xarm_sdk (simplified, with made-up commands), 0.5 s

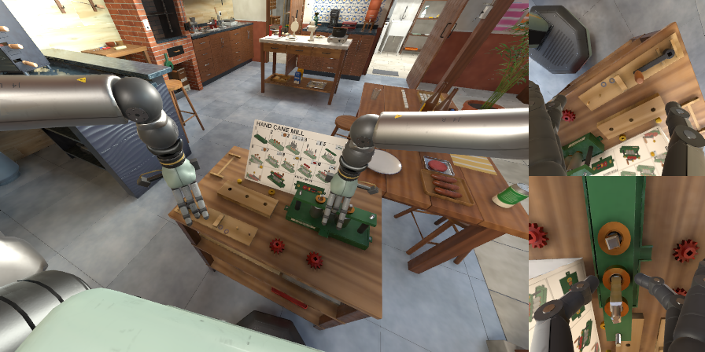R 556 -149 148, 1 -2 -100, -99 17 -1, 45, tips 0 -33 145, 23 100 131, 0 30 147, -23 101 131. L 415 316 235, 1 0 -100, 77 64 1, 126, tips 0 74 145, 23 -98 133, 0 -73 147, -23 -99 132. Base. Camera 134 19 677, 68 15 -72, 22 -98 0
right.set_servo_cartesian([555.7, -149.2, 147.8, -179.4, -0.9, -99.6])
right.set_gripper_position(307)
right.move_thumb(0.0, -32.7, 145.1)
right.move_index(23.0, 100.4, 131.1)
right.move_middle(0.0, 30.5, 146.5)
right.move_ring(-23.0, 100.8, 130.8)
left.set_servo_cartesian([415.0, 315.7, 235.2, 179.6, 0.5, 129.5])
left.set_gripper_position(850)
left.move_thumb(0.0, 74.1, 145.4)
left.move_index(23.0, -97.8, 133.4)
left.move_middle(0.0, -73.4, 147.0)
left.move_ring(-23.0, -99.2, 132.2)
base.move(0.0, 0.0, 0.0)

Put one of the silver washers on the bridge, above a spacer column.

right.set_servo_cartesian([546.1, -161.1, 216.1, -179.5, -0.7, -99.6])
right.set_gripper_position(309)
right.move_thumb(0.0, -32.9, 145.1)
right.move_index(23.0, 103.1, 128.6)
right.move_middle(0.0, 30.6, 146.5)
right.move_ring(-23.0, 103.5, 128.3)
left.set_servo_cartesian([419.9, 285.1, 164.1, 179.8, 0.4, 110.9])
left.set_gripper_position(693)
left.move_thumb(0.0, 60.6, 145.3)
left.move_index(23.0, -102.4, 128.7)
left.move_middle(0.0, -58.0, 146.9)
left.move_ring(-23.0, -102.2, 129.3)
base.move(0.0, 0.2, 0.0)
